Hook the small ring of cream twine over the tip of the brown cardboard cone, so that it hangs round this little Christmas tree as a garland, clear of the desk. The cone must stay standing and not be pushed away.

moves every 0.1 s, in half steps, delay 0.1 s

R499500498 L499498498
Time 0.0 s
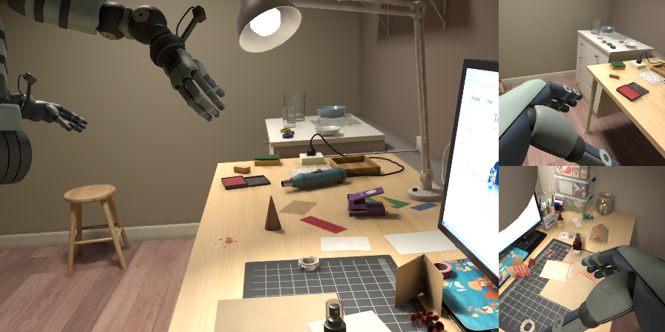C513 R486519454565575513500517401081t513490603i518589604m503590605r489590602e387462459 L382537553579561497498497400080t513510603i518411604m503411605r489410602e287485546

R502512499498498501500t500503501i500497501m500496500r500496500
R508532498496494502500t500507501i500493501m500493500r500493500
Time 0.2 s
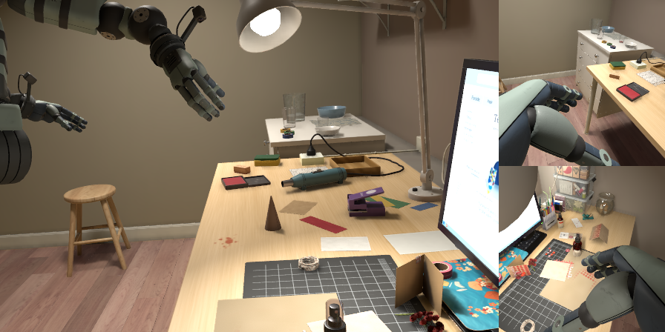C513 R486519454565575513500517401081t513490603i518589604m503590605r489590602e387462459 L382537553579561496498497400080t513510603i518411604m503411605r489410602e287485546

R517556499495488504500t500510501i500490501m500490500r500490500 L499500498
R524576500493482508500t500511500i500489500m500489500r500490500
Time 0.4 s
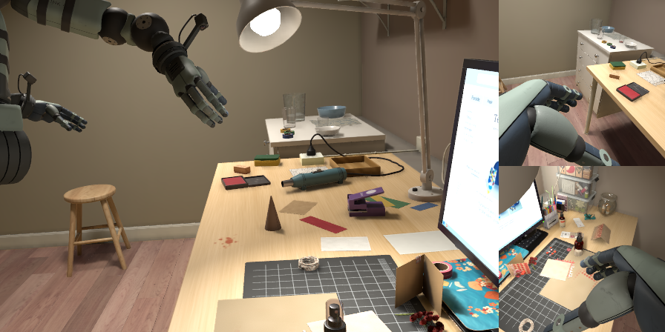C513 R487523454564576514503515401077t513494604i518584606m503585605r490585602e388462460 L382537553580561496498497400080t513510603i518411604m503411605r489410602e287485546

R529586502489476510500t500504500i500498500m500499500r500494500
R532590503485472511500t500507500i500497500m500498500r500495500
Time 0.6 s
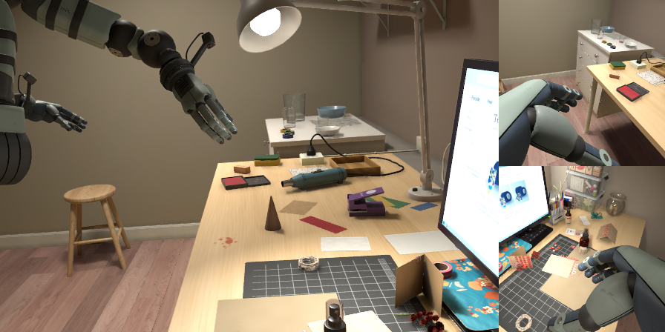C513 R490532454560578516510512401064t513501605i518577605m503578605r490578602e393462460 L382537553580561496498497400080t513510603i518411604m503411605r489410602e287485546

R534588502485470511500t500502500m500498500r500499500
R534582502485468511500t500504500i500496500m500495500r500497500
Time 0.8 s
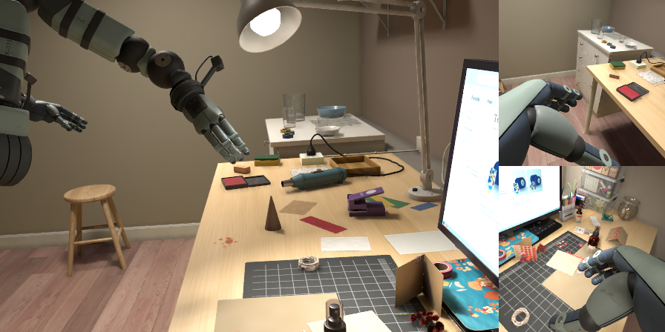C513 R492540454556581517518508402065t513502605i518578606m503579605r490577602e401464462 L382537553579561496498497400080t513510603i518411604m503411605r489410602e287485546

R536578501485468511500i500497500m500495500
R539574504485468511500t500508500i500497500m500499500
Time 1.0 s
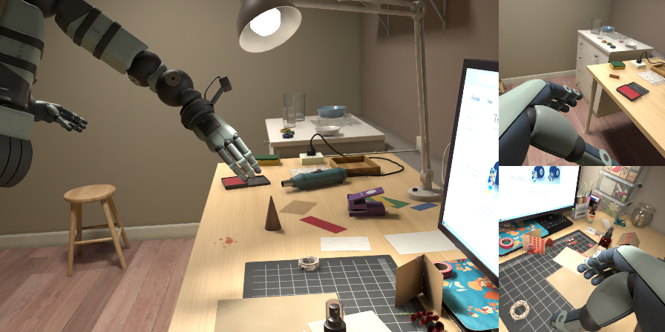C513 R497552455549585519532503405058t513505605i518575606m503576605r490575602e408466464 L382537553579561496498497400080t513510603i518411604m503411605r489410602e287485546

R545572506485470511500t501516499i500492500m500497500
R550574508485470511500t500501500i500499500m500499500
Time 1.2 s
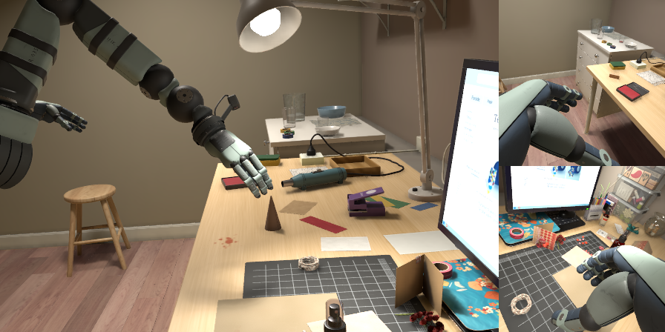C513 R501560456543588520543500410053t513508605i518573606m503574605r490574602e416470466 L382537552579561496498497400080t513510603i518411604m503411605r489410602e287485546

R554578508485470511500t500494500
R555580510485472509500
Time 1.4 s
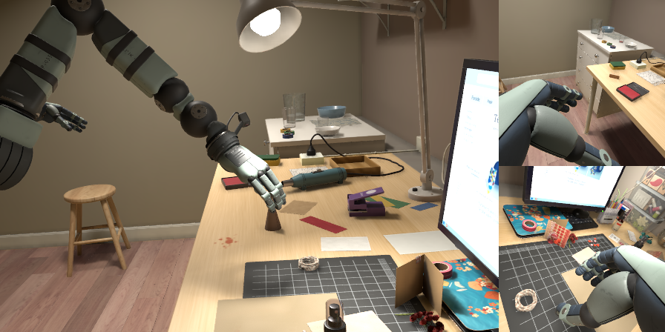C513 R507568456536591519553497415046t513513604i518570606m503573605r490574602e424474468 L382537553579561496498497400080t513510603i518411604m503411605r489410602e287485546

R546576509488476508500i500502500
R536568510492482506500
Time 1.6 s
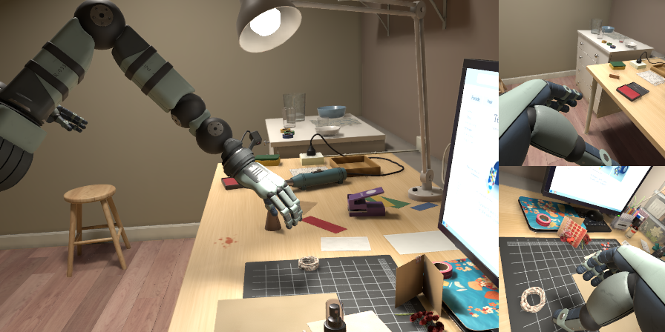C513 R513577457531593517561494421054t513507605i518572606m503573605r490574602e432481470 L382537552579561496498497400080t513510603i518411604m503411605r489410602e287485546

R526556508495488504500
R514542507
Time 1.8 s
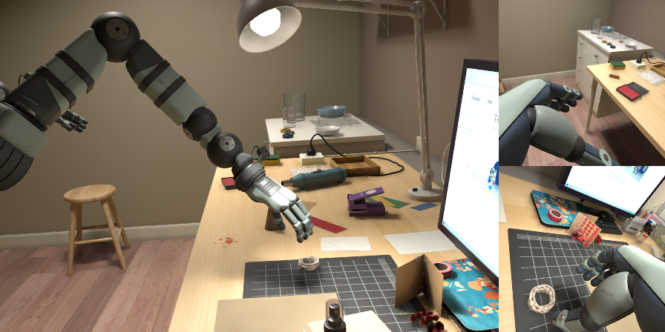C513 R517585458528595516566493425055t513506605i518573606m503573605r490574602e438487471 L382537552579561496498497400080t513510603i518411604m503411605r489410602e287485546

R506524504
R501508502
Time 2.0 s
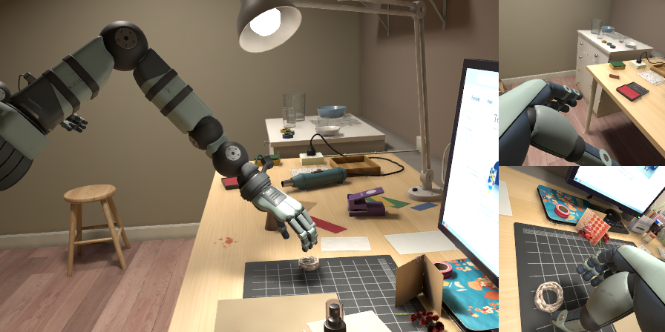C513 R518589459527595516567494426055t513506605i518573606m503573605r490574602e441492472 L382537552579561496498497400080t513510603i518411604m503411605r489410602e287485546

hold
hold
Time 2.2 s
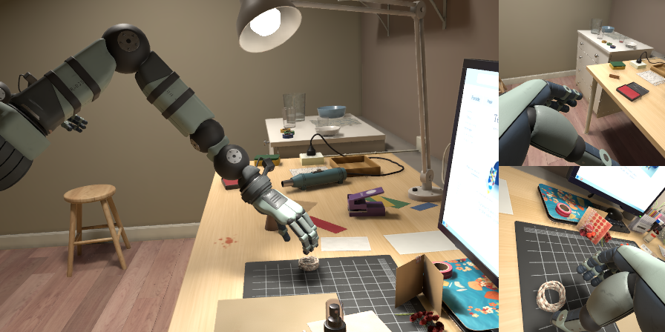C513 R518590459527595516567494426055t513506605i518573606m503573605r490574602e442493472 L382537552579561496498497400080t513510603i518411604m503411605r489410602e287485546

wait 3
R497496499
hold
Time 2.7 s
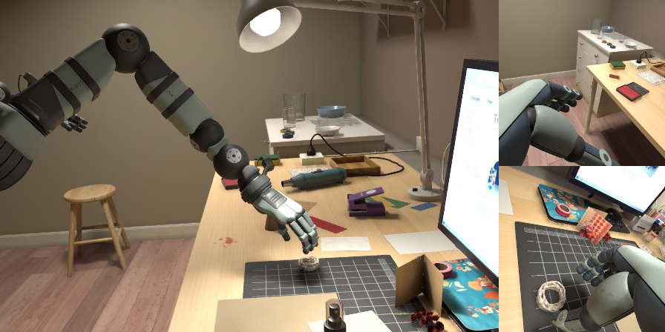C513 R518589459527595517567494426055t513506605i518573606m503573605r490574602e441493472 L382537552579561496498497400080t513510603i518411604m503411605r489410602e287485546

R497496499
hold
hold
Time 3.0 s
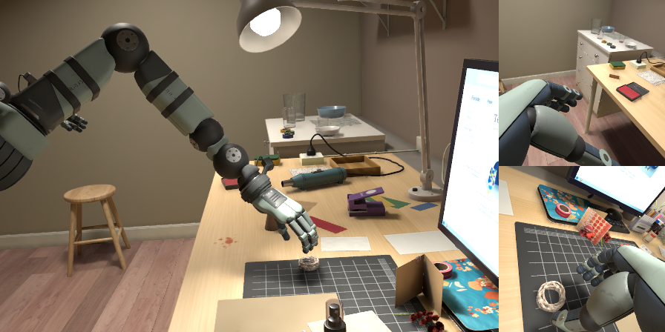C513 R518589459527595517567494426055t513506605i518573606m503573605r490574602e441493472 L382537552579561496498497400080t513510603i518411604m503411605r489410602e287485546

R504514498
R509530500
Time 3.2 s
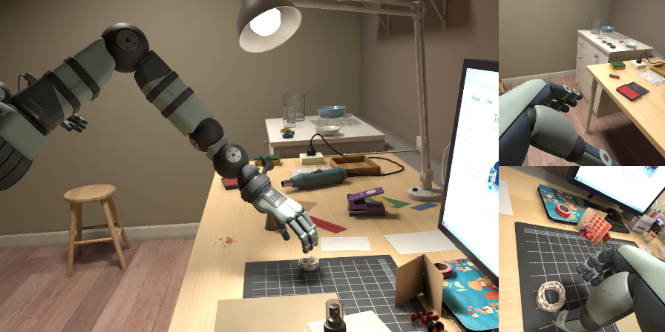C513 R518589459527595517567494426055t513506605i518573606m503573605r490574602e441492472 L382537552579561496498497400080t513510603i518411604m503411605r489410602e287485546

R512542503
R513544505
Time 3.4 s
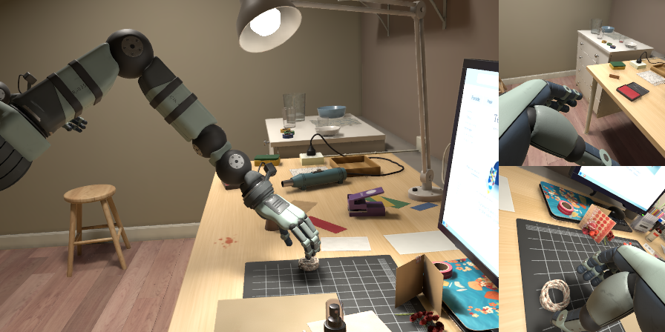C513 R520593459527595516567494426055t513506605i518573606m503573605r490574602e443495473 L382537552579561496498497400080t513510603i518411604m503411605r489410602e287485546

R511536504
R506526504
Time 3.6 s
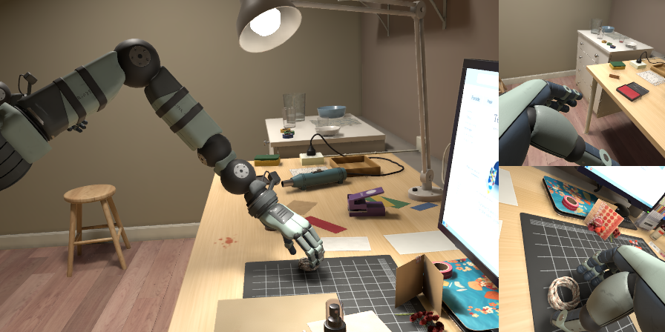C513 R521597460527595516567493426055t513506605i518573606m503573605r490574602e445500473 L382537553579561496498497400080t513510603i518411604m503411605r489410602e287485546

R501512502
hold
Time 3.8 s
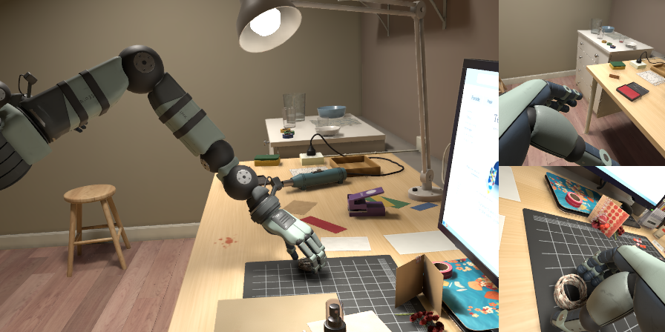C513 R522601460527595516567494426055t513506605i518573606m503573605r490574602e447503474 L382537552579561496498497400080t513510603i518411604m503411605r489410602e287485546

hold
Rt500507500i500495500m500494500r500494500
Rt500511500i500491500m500493500r500492500
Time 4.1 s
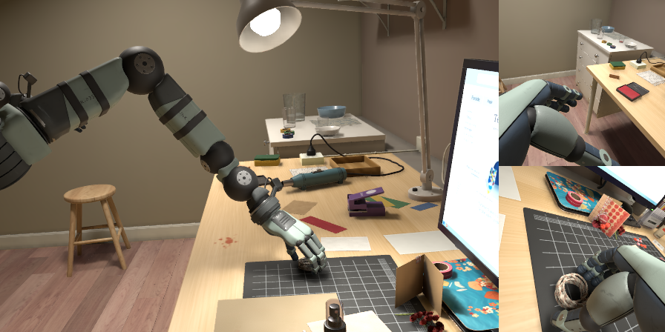C513 R522601460527595516567494426055t513506605i518573606m503573605r490574602e447503474 L382537552579561496498497400080t513510603i518411604m503411605r489410602e287485546

Ri500491500m500493500r500492500
Ri500493500m500493500r500493500
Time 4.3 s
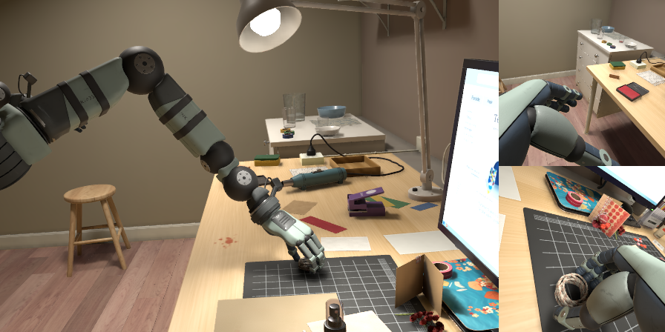C513 R522601460527595516567494426042t513513605i518567606m503568605r490568602e447503474 L382537552579561496498497400080t513510603i518411604m503411605r489410602e287485546

hold
hold
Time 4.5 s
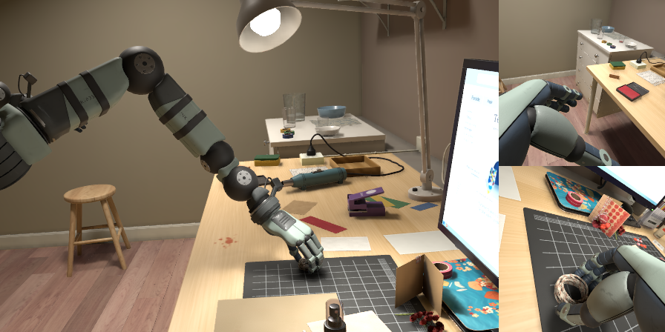C513 R522601460527595516567494426036t513516605i518563606m503564605r490564602e447503474 L382537552579561496498497400080t513510603i518411604m503411605r489410602e287485546

hold
hold
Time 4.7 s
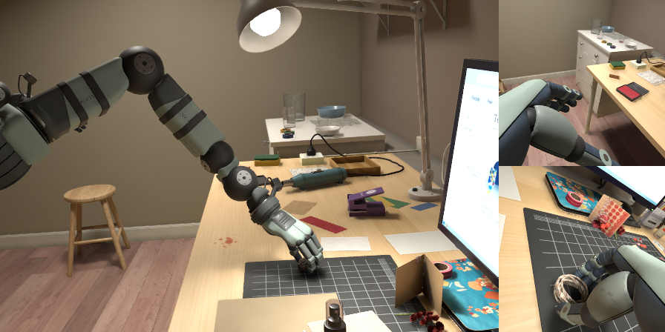C513 R522601460527595516567494426034t513516605i518562606m503562605r490563602e447503474 L382537552579561496498497400080t513510603i518411604m503411605r489410602e287485546

hold
R497482499
R496462502
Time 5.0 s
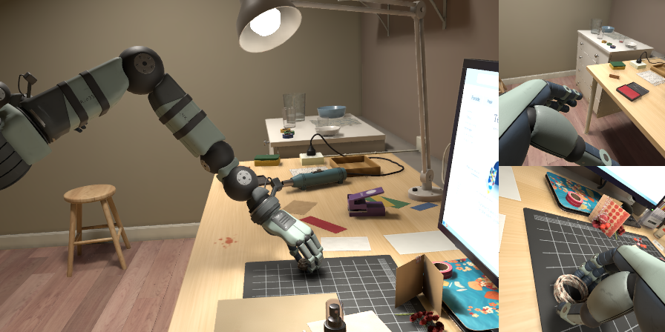C513 R522601460527595516567494426034t513516605i518562606m503562605r490563602e447503474 L382537552579561496498497400080t513510603i518411604m503411605r489410602e287485546

R495446509
R494438516e472464506
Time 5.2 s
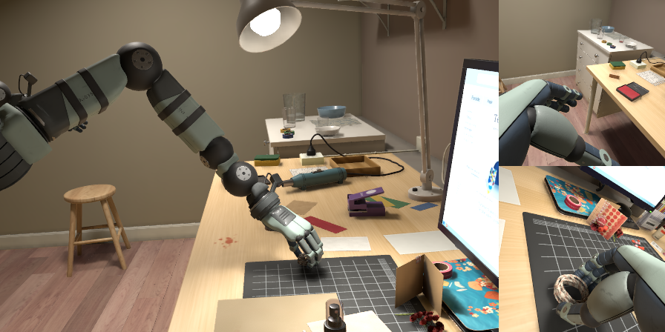C513 R522597461527595517567494426034t513516605i518562606m503562605r490563602e446500473 L383537552579561496498497400080t513510603i518411604m503411605r489410602e287485546

R492444521
R493456523
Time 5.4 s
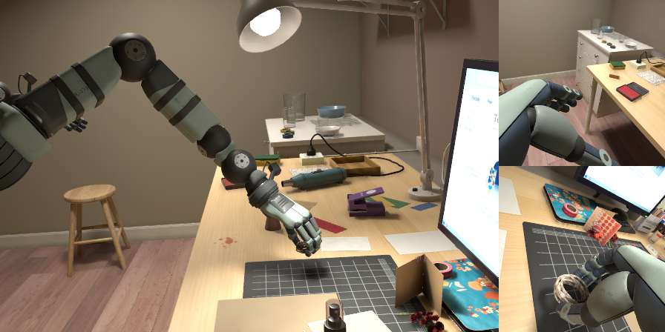C513 R522591462527595517567494426034t513516605i518562606m503562605r490563602e443496474 L382537552579561497498497400080t513510603i518411604m503411605r489410602e287485546

R495476513
R497492504
